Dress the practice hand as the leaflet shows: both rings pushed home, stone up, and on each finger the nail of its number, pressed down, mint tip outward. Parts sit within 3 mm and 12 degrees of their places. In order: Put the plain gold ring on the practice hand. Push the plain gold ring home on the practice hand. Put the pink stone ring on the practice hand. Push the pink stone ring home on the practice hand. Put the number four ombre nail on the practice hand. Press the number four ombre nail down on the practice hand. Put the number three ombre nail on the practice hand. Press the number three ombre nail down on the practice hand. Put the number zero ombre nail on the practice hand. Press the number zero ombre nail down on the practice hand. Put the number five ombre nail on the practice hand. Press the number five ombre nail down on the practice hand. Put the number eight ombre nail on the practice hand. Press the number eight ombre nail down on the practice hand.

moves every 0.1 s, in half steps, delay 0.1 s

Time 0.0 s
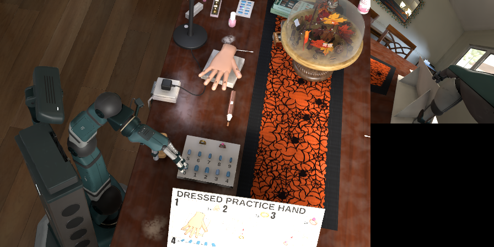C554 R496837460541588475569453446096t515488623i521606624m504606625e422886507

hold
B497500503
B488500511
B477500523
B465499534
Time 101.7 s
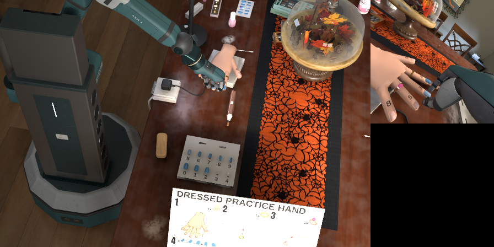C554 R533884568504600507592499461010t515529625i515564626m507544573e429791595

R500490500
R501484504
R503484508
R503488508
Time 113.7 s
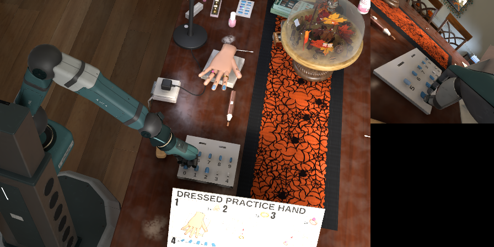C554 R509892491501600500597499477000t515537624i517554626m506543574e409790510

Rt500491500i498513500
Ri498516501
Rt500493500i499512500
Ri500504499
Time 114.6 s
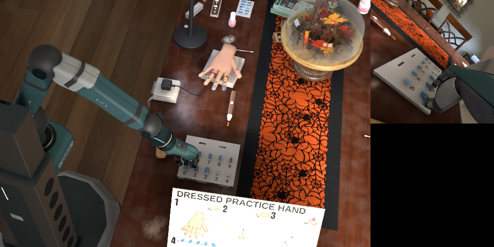C554 R509892491501600500597499477011t515528624i515565625m506543574e409790510

R500520500498496502500
R500516500498496502500
R500508500
hold
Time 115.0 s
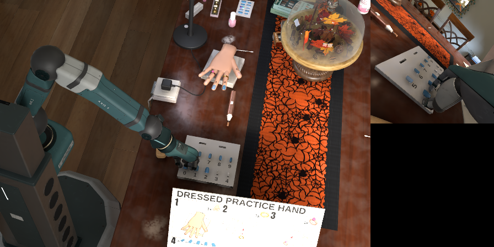C554 R509896491501600499598499479011t515528624i515565625m506543574e411791510

hold
Rt500505500i500496500
hold
Ri500495500
R500502500t500504500i500495500
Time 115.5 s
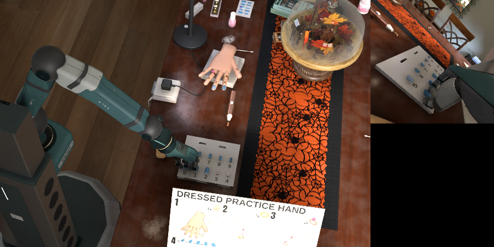C554 R509896491501600499598499479006t515532624i516561625m506543574e411790510

Rt500499500i501495500
Rt500501500i500499500
Rm500500499
R500504500i500500499
R500506500m500500498
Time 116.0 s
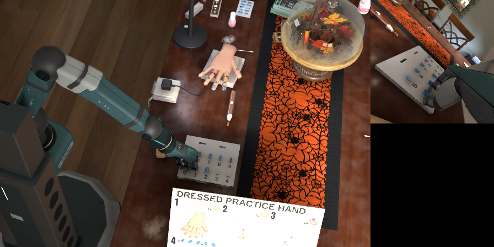C554 R509896491501600499598499479005t515532625i516560625m506543574e411791510

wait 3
R500504500
R500502500
R500500500
R500496500
R500492500
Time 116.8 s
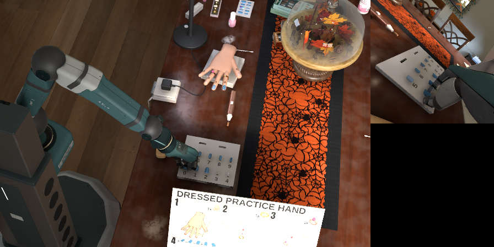C554 R509895491500600499598499479005t515532625i516560625m506543573e411790510

R500488500t501502499
R500484500t500502499i500499500
R500482500
R498488500t499504500i500497500m500500502
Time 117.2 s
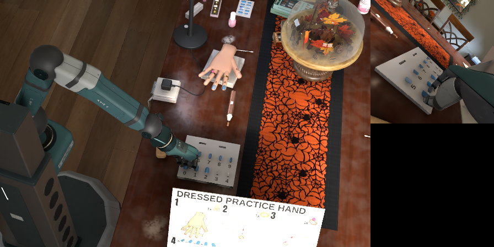C554 R509892491501600499598499479002t515534624i516559625m506543572e409790510

Ri500497501
R500500500i500496500
R500500500t500503500i500495500
Rt500495500i500500501
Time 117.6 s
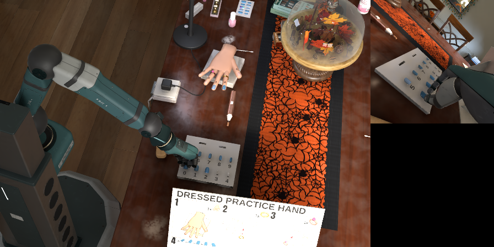C554 R509892491501600499598499479000t515538624i516555626m506543574e409790510

Rt500491500i499510500
hold
hold
hold
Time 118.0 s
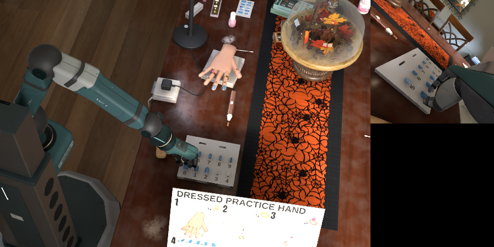C554 R509892491501600499598499479010t515529624i515564626m506544574e409790510

hold
hold
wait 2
R500510500
R502520500502502502500
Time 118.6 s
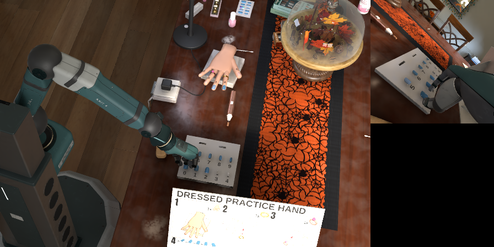C554 R509893491501600499598499479010t515529624i515565626m506544574e409790510

R502520500
R500514500502502502500
R500508500
hold
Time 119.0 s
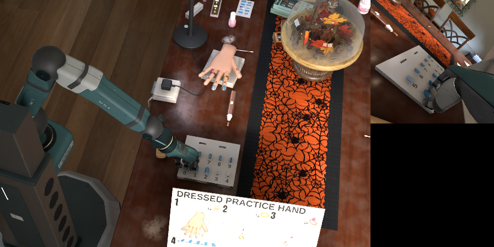C554 R509896491499600500597501478010t515529624i515564625m506544574e412791510

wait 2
Rt500504500i500496500
hold
Rt500504500i500495500
Rt500501500i500494500
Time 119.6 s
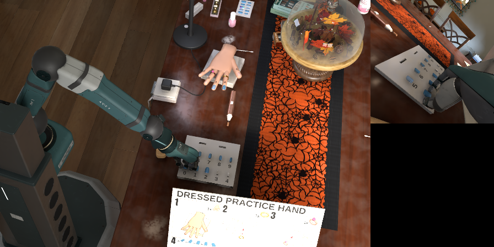C554 R509896491499600500597501478006t515531624i515562626m506544574e412791510

Rt500498500i500495500
Rt501500500i500498499
Rt500501500m500500499
R498502500
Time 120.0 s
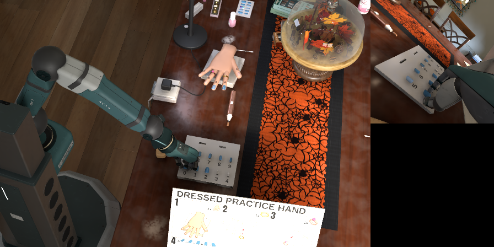C554 R509896491499600500597501478006t515531624i516559626m506544574e412791510

Rm500500498
hold
hold
hold
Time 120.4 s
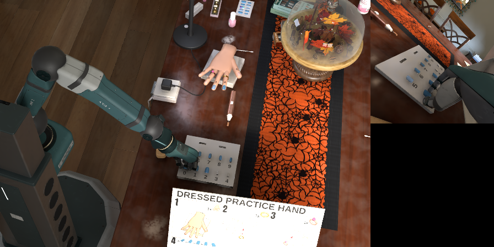C554 R509896491499600500597501478006t515531624i516559625m506544573e412791510

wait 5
R500500500
R500498500
R500496500
R500496500
R500496500
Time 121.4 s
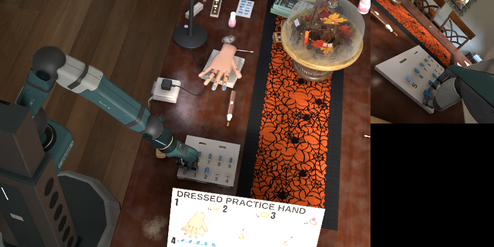C554 R509895491499600500597501478006t515531624i516559625m506544573e411791510

hold
hold
hold
R500494500
R500490500
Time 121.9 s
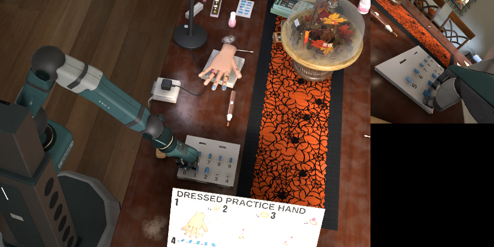C554 R509895491499600500597501478006t515531624i516559625m506544573e411790510

R500484500
R500478500
R500470500
R502462500
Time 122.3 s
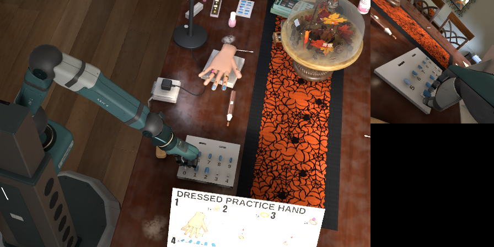C554 R509890491499600500597501478006t515531624i516559625m506544573e408789510

R502452502
R505442507500498500500
R523436523500494500500
R543440542500490500500
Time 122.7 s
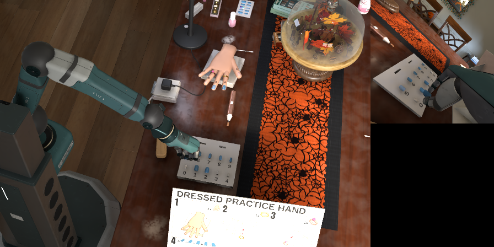C554 R511878493499600500598501480006t515531624i516559625m506544573e405788512

R558462563500486500500
R568484578502484498500
R570498589502484498500
R566502592502484498500
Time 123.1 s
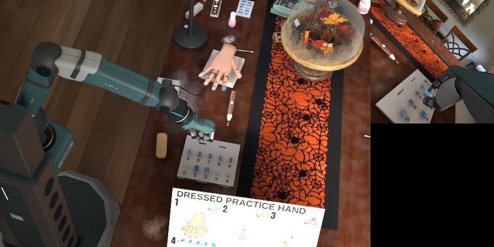C554 R525873508499600501600501490006t515531624i516559625m506544573e413791514

R561502595502482498500
R557502601502482498500
R552500602502484498500
R548500604502484498500
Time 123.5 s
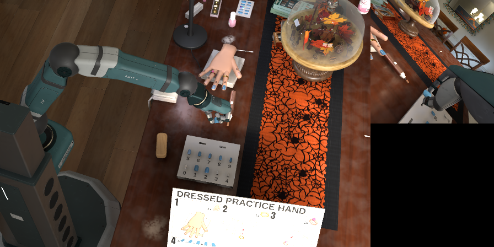C554 R539873531499600501600501504006t515531624i516559625m506544573e424796519

R544502605502484498500
R540502607502484498500
R537500608502484498500
R533500608502486498500
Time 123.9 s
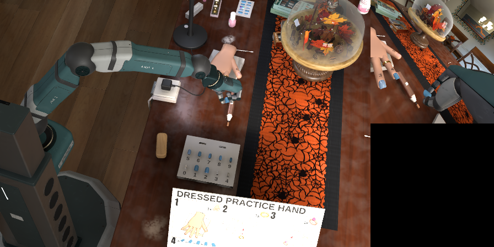C554 R547873550499600502599500515006t515531624i516559625m506544573e433804526

R528502605502486498500
R521502598502488498500
R516504585502488498500
R512508572502490498500
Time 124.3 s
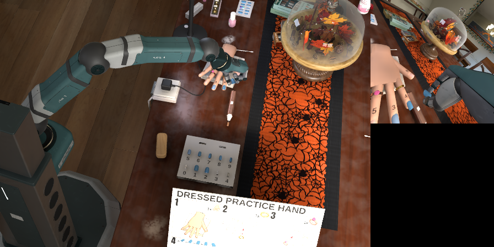C554 R552874572500600503597500525006t515531624i516559625m506544573e440811534

R507516553502494498500
R503520535502496498500
R502514516
hold
